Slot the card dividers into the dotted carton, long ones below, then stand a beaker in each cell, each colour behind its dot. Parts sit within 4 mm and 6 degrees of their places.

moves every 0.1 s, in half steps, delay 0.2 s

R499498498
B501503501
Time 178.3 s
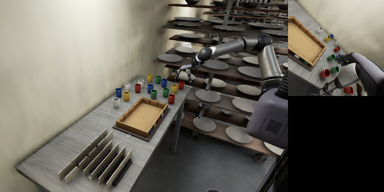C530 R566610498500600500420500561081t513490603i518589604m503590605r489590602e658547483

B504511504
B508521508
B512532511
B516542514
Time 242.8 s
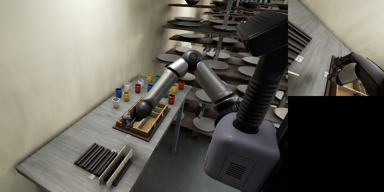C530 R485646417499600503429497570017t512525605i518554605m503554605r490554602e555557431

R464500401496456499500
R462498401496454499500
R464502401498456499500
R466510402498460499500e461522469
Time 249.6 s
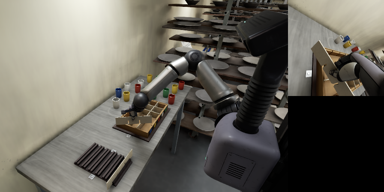C530 R491645440500600499472501596000t513537603i518550605m503547603r490546601e559558435

R528498582502544501500
R530500582502544501500
R530504582500542500500e507524520
R528512580500536500500e506528522
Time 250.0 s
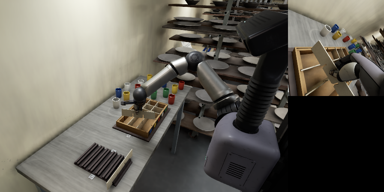C530 R496645456500600499499501600000t513537603i518550605m503547603r490546601e561561439

R523520560500522500500
R515524537
R507518514
R501508502
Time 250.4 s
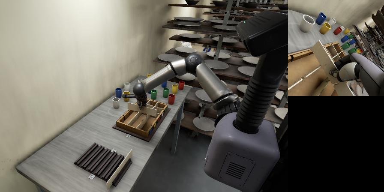C530 R501648471500600499522501598000t513537603i518550605m503547603r490546601e562566443

hold
hold
hold
hold
hold
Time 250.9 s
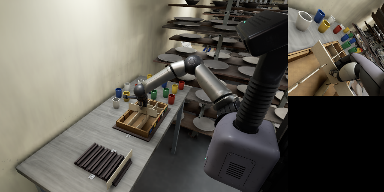C530 R502650472500600499522501598000t513537603i518550605m503547603r490546601e561566443

R499496496
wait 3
R500506492517498498500
R499516487530498498500
R499520487527498499500
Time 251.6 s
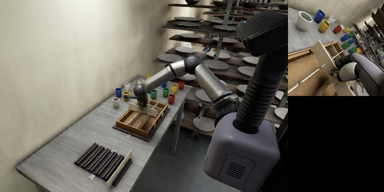C530 R502650472500600500522500598000t513537603i518550605m503547603r490546601e561566443

R500516492515498500500
hold
hold
hold
